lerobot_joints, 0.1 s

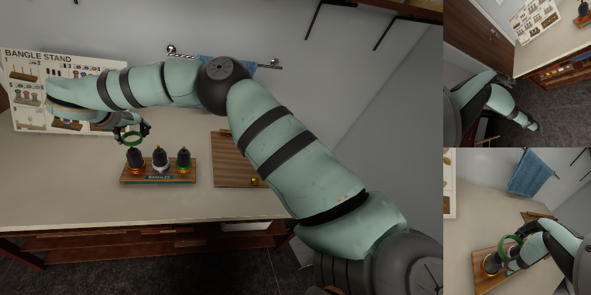R joints 119 31 -106 67 -131 112 -76, 650 -113 163, 20 3 -98, 17 -98 1, 52, tips 12 6 104, 18 71 105, 4 71 106. L joints -24 84 79 131 134 -112 69, 337 401 305, 0 0 -100, -100 0 0, 81, tips 13 10 103, 18 -89 104, 3 -90 105. Torso joints 161. Base. Head -37 31. Camera 189 -51 521, 55 -51 -66, -58 -80 14
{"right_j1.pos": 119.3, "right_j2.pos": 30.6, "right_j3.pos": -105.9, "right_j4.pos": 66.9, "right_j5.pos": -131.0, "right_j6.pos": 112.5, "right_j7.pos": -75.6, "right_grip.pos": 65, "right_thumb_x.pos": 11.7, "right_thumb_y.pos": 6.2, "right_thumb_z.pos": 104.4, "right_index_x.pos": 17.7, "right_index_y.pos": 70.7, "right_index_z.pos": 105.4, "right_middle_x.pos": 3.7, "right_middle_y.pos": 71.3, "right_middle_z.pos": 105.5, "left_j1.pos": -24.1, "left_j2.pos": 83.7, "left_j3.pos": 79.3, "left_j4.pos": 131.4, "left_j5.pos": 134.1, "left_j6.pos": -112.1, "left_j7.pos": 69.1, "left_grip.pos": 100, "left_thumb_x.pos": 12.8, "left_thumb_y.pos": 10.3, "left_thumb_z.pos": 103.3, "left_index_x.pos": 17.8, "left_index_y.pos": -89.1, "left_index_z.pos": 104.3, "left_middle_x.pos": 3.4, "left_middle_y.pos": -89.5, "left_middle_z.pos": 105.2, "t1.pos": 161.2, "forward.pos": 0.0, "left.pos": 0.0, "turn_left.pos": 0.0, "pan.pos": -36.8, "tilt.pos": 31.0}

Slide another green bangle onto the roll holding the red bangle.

{"right_j1.pos": 118.4, "right_j2.pos": 29.5, "right_j3.pos": -105.6, "right_j4.pos": 66.1, "right_j5.pos": -131.3, "right_j6.pos": 111.7, "right_j7.pos": -74.6, "right_grip.pos": 46, "right_thumb_x.pos": 12.7, "right_thumb_y.pos": 20.2, "right_thumb_z.pos": 103.4, "right_index_x.pos": 16.9, "right_index_y.pos": 60.8, "right_index_z.pos": 104.5, "right_middle_x.pos": 4.3, "right_middle_y.pos": 65.8, "right_middle_z.pos": 105.1, "left_j1.pos": -24.1, "left_j2.pos": 83.7, "left_j3.pos": 79.4, "left_j4.pos": 131.4, "left_j5.pos": 134.2, "left_j6.pos": -112.1, "left_j7.pos": 69.1, "left_grip.pos": 100, "left_thumb_x.pos": 12.8, "left_thumb_y.pos": 10.3, "left_thumb_z.pos": 103.3, "left_index_x.pos": 17.8, "left_index_y.pos": -89.1, "left_index_z.pos": 104.3, "left_middle_x.pos": 3.4, "left_middle_y.pos": -89.5, "left_middle_z.pos": 105.2, "t1.pos": 161.2, "forward.pos": -0.1, "left.pos": 0.1, "turn_left.pos": 0.0, "pan.pos": -36.7, "tilt.pos": 31.0}
